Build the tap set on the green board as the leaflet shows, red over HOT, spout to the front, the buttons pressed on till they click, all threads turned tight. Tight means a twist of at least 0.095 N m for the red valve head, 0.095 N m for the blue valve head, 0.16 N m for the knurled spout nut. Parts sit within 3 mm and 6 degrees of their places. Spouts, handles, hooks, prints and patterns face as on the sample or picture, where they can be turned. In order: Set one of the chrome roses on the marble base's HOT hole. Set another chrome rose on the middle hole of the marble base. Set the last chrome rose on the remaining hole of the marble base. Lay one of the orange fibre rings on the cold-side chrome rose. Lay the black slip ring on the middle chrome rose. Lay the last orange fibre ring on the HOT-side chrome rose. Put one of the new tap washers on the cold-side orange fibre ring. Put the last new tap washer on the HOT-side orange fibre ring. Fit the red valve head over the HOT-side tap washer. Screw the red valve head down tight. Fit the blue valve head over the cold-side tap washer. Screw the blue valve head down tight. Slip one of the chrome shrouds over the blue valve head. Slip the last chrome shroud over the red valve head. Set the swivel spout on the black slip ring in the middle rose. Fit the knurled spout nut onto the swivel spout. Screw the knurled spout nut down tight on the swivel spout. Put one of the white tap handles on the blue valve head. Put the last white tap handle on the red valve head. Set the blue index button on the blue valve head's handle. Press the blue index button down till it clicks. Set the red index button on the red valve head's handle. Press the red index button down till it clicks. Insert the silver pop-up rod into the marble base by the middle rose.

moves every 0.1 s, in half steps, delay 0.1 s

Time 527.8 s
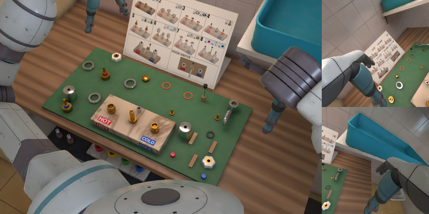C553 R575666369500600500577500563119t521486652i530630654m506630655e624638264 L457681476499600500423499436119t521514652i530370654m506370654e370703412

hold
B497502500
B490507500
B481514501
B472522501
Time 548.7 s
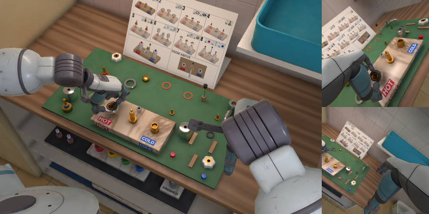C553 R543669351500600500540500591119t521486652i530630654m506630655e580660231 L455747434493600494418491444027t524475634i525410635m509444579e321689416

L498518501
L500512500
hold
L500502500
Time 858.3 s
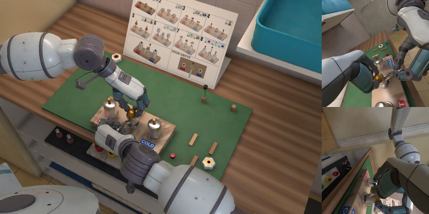C553 R465733401513565575408480534007t522542653i530571654m507568652e573712286 L475734422501600500403501525012t518460652i533421655m508434650e338689427

R502496496500490500500t503518494 L500498497500528500500m500501500
R503496495500490500500m500499499 L499498496500532500500i497522492e519496510
R505496493500490500500 L499498496501534502500
Rt502518494i499483493m500498499 L498498494501534502500
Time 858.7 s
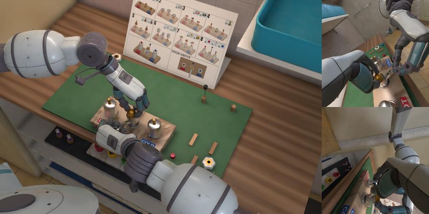C553 R465733401509565576406480528007t523543653i530573655m507568652e574707284 L476734422501600500409501542012t522461653i534420655m508435650e341689429

Rt502520494i499481493m500497499 L498498494498532501500
Rt502520493i498480492 L495498494498524501500
L496498495501518502500t501476492i497522492m500501499
Rt501519493i499481492 L497498497501514502500t500476492i497523492m500501500
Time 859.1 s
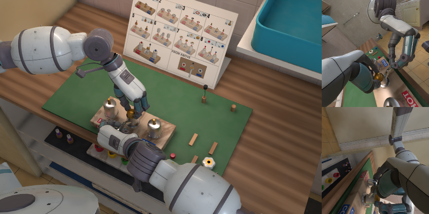C553 R465733401508565576406480527007t523544653i530574655m506568652e575707284 L476734422501600500418501558013t523461653i534420655m508435650e345689431

Rt502518494i500482493 L497498497498512501500
R499496496 L497498497500512500500
L496498498501516502500
Rt501517494 L496498498501524502500t499477492m500499500
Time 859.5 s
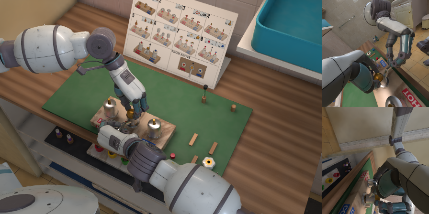C553 R466733401508565576406480527007t522544653i530573655m506569652e575707284 L476734422501600500423501564013t522461653i534420655m508436650e347689432

L496498498500528500500i497522493
L496500498500522500500t499479493e516494507
Rm500497498 L493498498500516503500t504482495i497522492
L493498498501514502500
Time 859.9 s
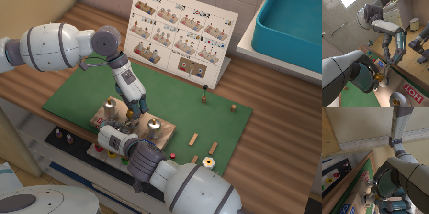C553 R466733401508565576406480527007t522543653i530573655m506569652e575707284 L476734422501600500434501575010t518458652i534419656m508436650e351689433

L493500498501514502500
R499498498 L497498500500496500500
hold
hold
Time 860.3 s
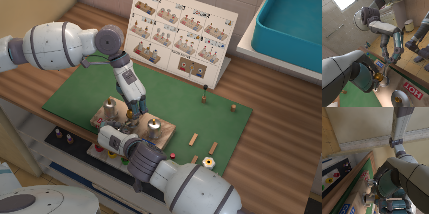C553 R466733401508565576406480527007t522543653i530573654m506569652e575707284 L477734422501600500436501577010t519458652i534419655m508435650e352689433

hold
hold
L499500498500500500500
hold
hold
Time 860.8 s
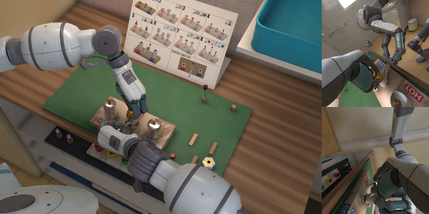C553 R466733401508565576406480527007t522543653i530573654m506568651e575707284 L477734422501600500434501575010t519458652i534420655m508435650e351689433

hold
L500500500500500500500
Rt501519494m500496498
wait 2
L496498498500502500500t503486496i497517494
Lt501495499i499507498
Lt500501500i501500500
L497498500498498501500i500499500m500499500
L497498500498490501500m500498500
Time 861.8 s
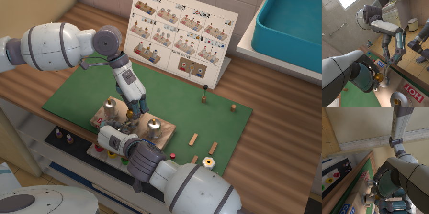C553 R466733401508565576406480527007t522543653i530573654m506568651e575707284 L476734422501600500434501575013t518460653i535419655m508435650e351689433

L497500500500480500500t501500500i499500500m500498500
L499500498500462500500t501502500i500498500m500497501
L499500498500444500500t502507500i500495499m500490502
L499500498500430500500t503511500i500493499m501484503
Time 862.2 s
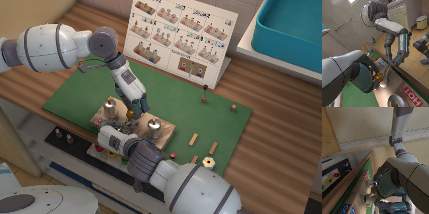C553 R466733401508565576406480527007t522543653i530572654m506568651e575707284 L476734422500600499420501559016t518462653i534417655m508433650e345689430

L499498498502424499500t504511500i499496499m501485503
L499498498502422499500t502506501i499500500m501490503
L499500498502422499500t501500501m500495502
L500500500502424499500
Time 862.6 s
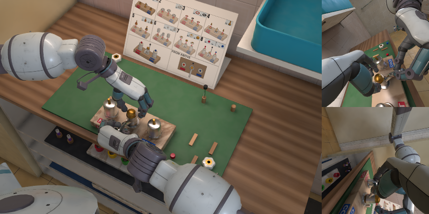C553 R466733401508565576406480527007t522543653i530572654m506568651e575707284 L476734422500600500400500509038t521473653i534413655m509416654e337689426

L500500500502424499500t500498500
L500500500502422499500m500499500e515496508
L502500499502422499500
L502498499502426499500t501498500
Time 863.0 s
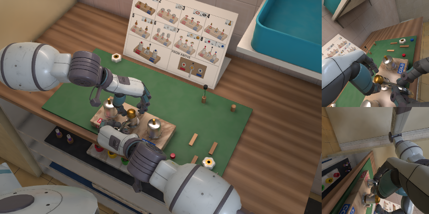C553 R466733401508565576406480527007t522543653i530572654m506568651e575707284 L476734422500600500411500455038t520472654i534414655m509414655e339688427

Rt501518494i499484494m501496498 L503500497500436500500t502497499e553494526
L502500499501458502500t504496499
L503498500t504495499
Lt504494499
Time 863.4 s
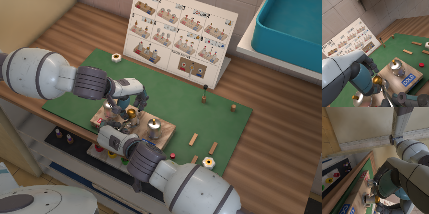C553 R466733401508565576406480527007t522543653i529572654m507568651e575707284 L476734422500600500433500426039t519474653i534414655m509414654e345687430

Lt504493500
Lt503497500i500501500m500501500
Rt501520493m500495497 L499498493t501498500i500505500m500505500
L495500488t501499500i500508500m500508500
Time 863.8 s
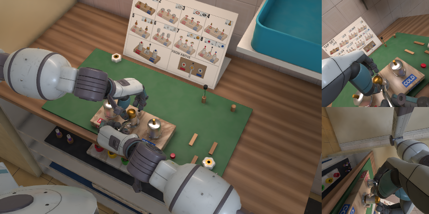C553 R465733401508565576406481527007t521542653i528572654m507568651e575707283 L476734422500600501434501425039t520473654i534414655m509414654e346687431

L495500491i500511500m500511500
Lt501497500i500501500m500501500
Lt502485497i499505498m500504497
Lt503472493i498510496m499509495
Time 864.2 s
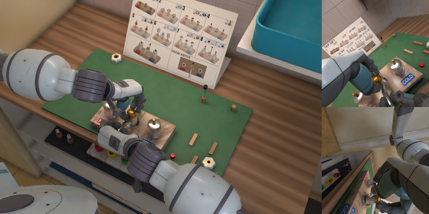C553 R466733400508565576406480527007t521543653i528572654m507568651e575707283 L475734420500600501434501425027t520469653i534422655m509422654e345687431

Lt504463487i498516494m499516493
Li498515495
Li498515495m499515494
hold
hold
